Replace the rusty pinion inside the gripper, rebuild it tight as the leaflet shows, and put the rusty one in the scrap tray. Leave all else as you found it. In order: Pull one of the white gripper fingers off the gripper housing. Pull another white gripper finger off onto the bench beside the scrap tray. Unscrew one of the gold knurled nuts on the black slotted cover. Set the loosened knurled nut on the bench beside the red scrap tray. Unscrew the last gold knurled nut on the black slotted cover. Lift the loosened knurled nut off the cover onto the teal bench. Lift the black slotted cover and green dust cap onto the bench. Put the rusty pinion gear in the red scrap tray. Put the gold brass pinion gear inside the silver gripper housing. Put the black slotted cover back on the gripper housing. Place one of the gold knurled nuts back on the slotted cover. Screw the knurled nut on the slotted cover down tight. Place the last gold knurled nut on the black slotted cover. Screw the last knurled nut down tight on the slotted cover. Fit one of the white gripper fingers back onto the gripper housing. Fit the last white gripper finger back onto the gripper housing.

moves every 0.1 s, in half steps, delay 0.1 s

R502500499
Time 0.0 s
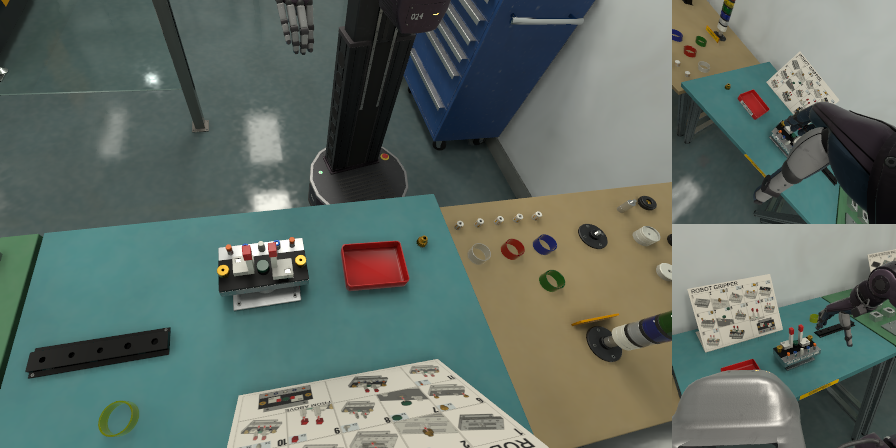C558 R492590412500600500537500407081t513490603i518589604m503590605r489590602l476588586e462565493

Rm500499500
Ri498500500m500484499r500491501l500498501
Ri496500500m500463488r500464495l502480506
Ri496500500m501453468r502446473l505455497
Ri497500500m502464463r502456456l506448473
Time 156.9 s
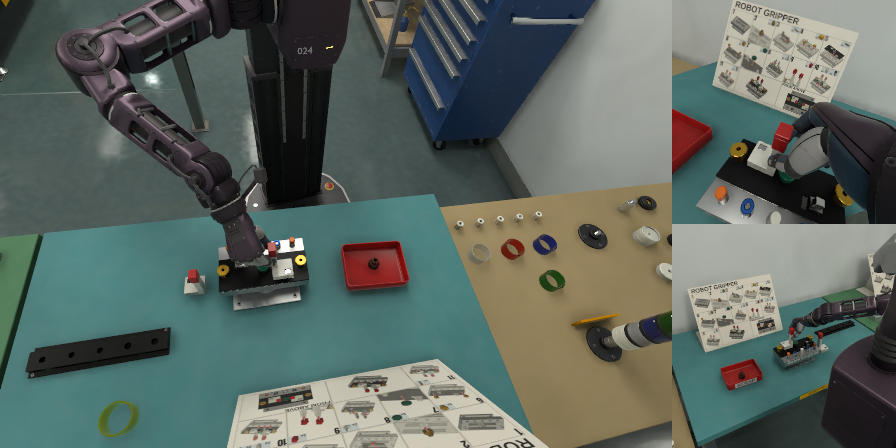C558 R484653322547588504517495401006t514525604i514548604m506538553r491536547l481535543e409596381

hold
hold
R509522497501500502500
hold
hold
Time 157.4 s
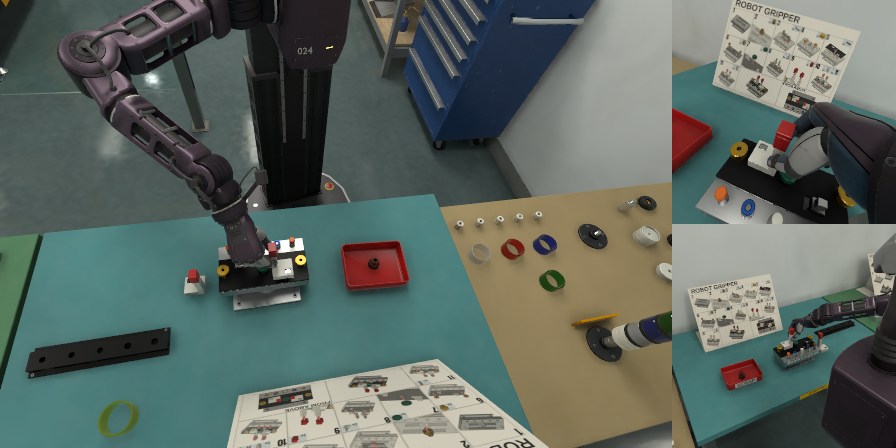C558 R485654322547588504517495402006t514524605i514548604m506538553r491536547l481535543e409597381

R504510501t501522492i503482492
R501500502t499500500i500499500
R501498502t500498500i500502500
R503498503t500496500i499504500
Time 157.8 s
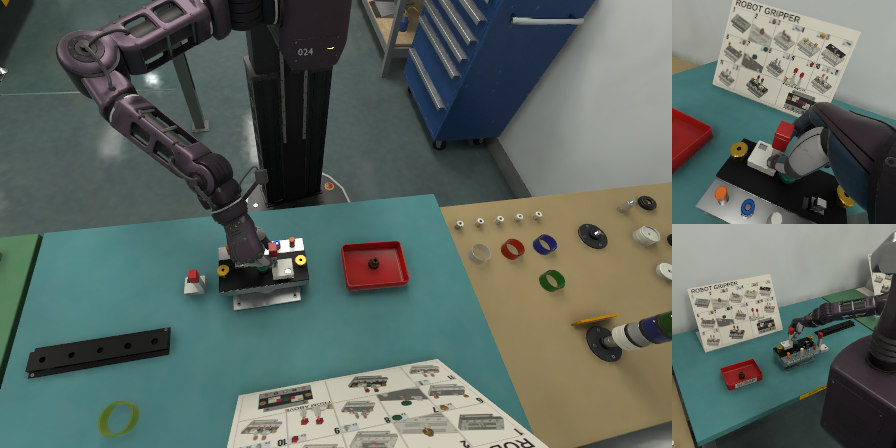C558 R485654322546588504517496402009t514522605i514549604m506538553r491536547l481535543e408596381

R503498503t500491499i499511500m500500502r500500501l500500501
R501494502t499487499i499517500m500499506r500498505l501498502
R492484501t499492500i499512501m500498506r500499503l500499504
R480472498t499497500m499499506r500498505l501499505
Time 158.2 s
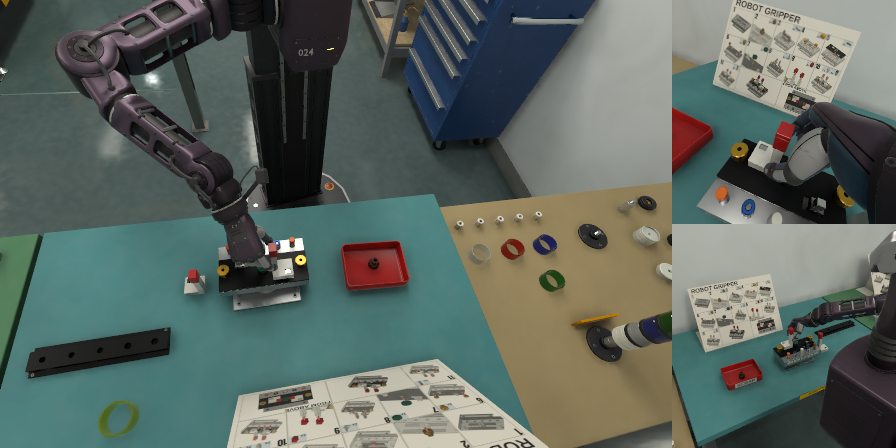C558 R484653322546588504517496401027t513511604i513565605m506537558r491535551l482534545e408596382

R460458494t500501500m499500504r500499504
R442452490l501499503
R424472488501498502500t500501500m500500502l500499502
R413502485r500500501l500500501
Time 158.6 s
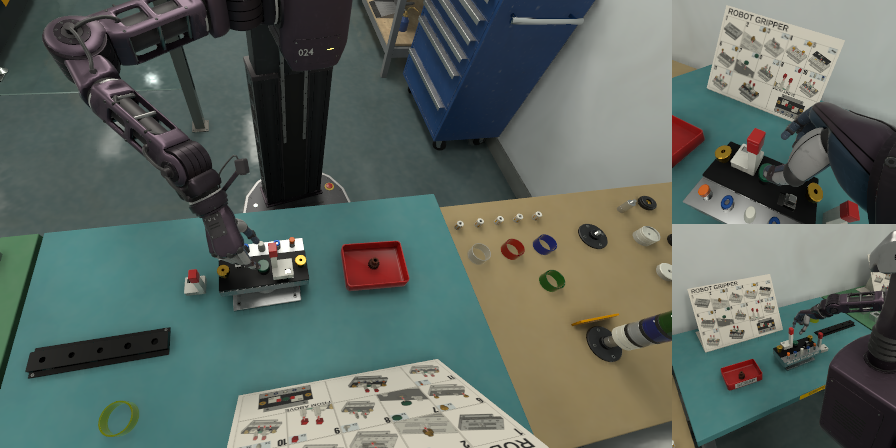C558 R473645320546589505517496402026t513512604i512566605m505536561r491534554l482533549e402593388

R403528482501498504500l500500501
R397542482502498506500
R394548481502496506500
R397550482502496506500
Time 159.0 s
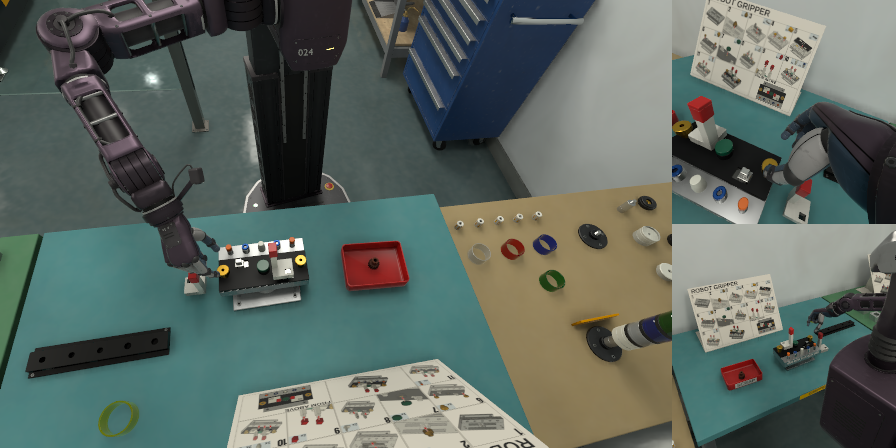C558 R452653317544590507519498402026t513512604i512566605m505536562r491534555l482533550e398594393

R410548484
R428546488501498504500
R462540494
R492532501
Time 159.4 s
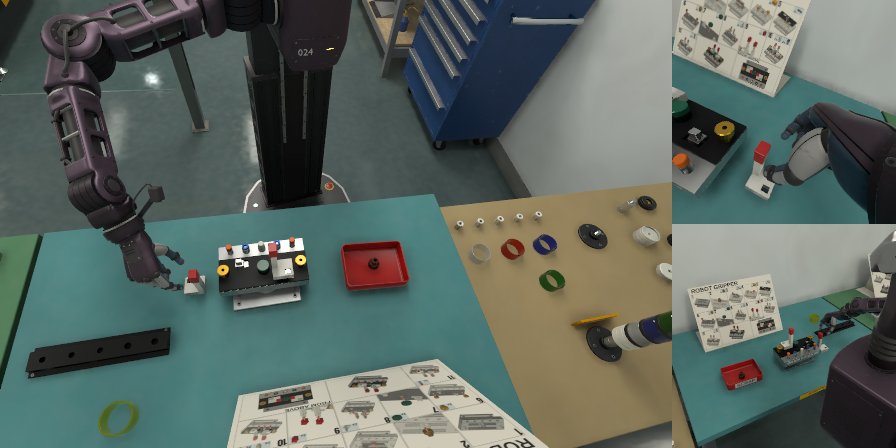C558 R438662314542590508520500402026t513512604i512566605m505536562r491534555l482533550e398597392

R506520504
R505508503
hold
hold
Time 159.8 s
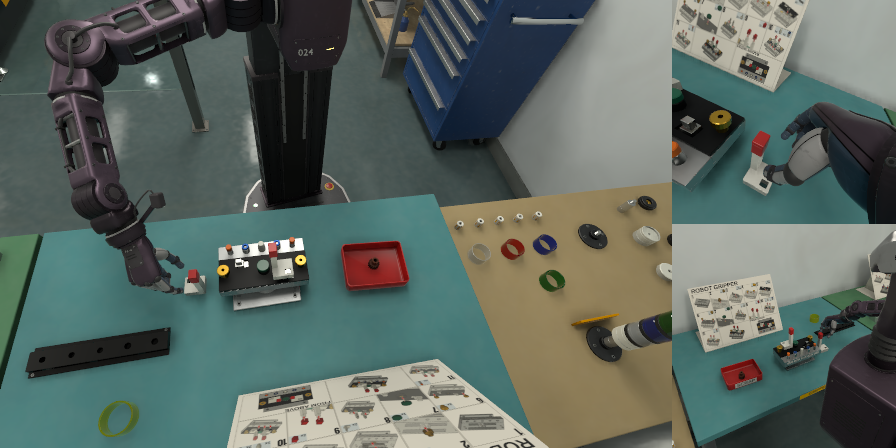C558 R438665314541591508520500402026t513512604i512566605m505536562r491534555l482533550e399598392

hold
R513508506500506500500t499505500i500495500
R522520509500510500500
R528528509500508500500t500505500i500495500
R528530508t500504500i500495500
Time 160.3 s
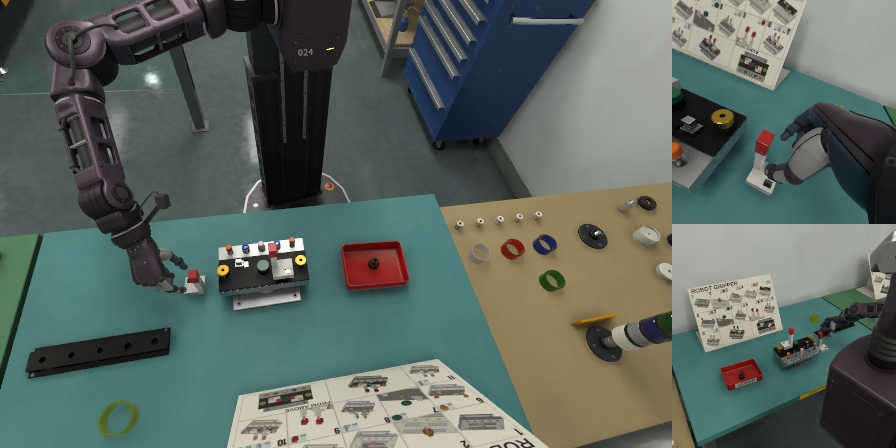C558 R440667315542591507516500401020t512516604i513562605m505536562r491534555l482533550e399599391

R521522506t500503500i500495500
R514512504t500503500i500494500
R507504502t500504500i500494500
Ri500494500
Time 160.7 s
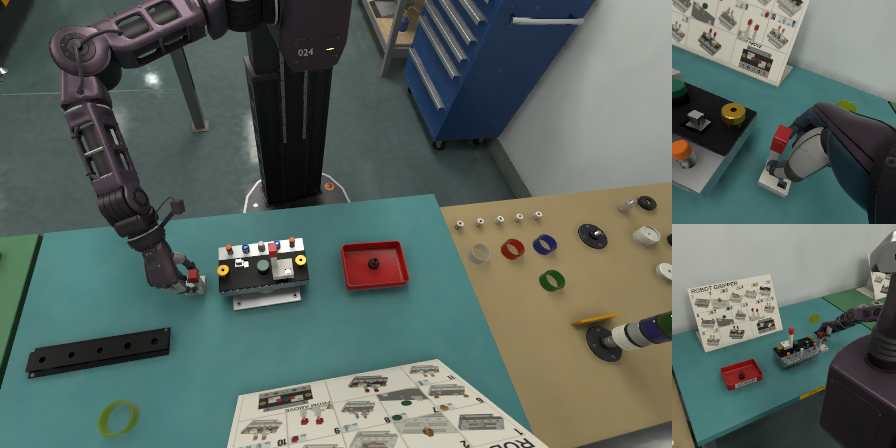C558 R444671316542591507516500401013t512520604i513556606m505536562r491534555l482533550e401600390

Rt500504500i500494500
Rt500504500i501494500
Rt500504500i500497500
Rt500503499i501495498
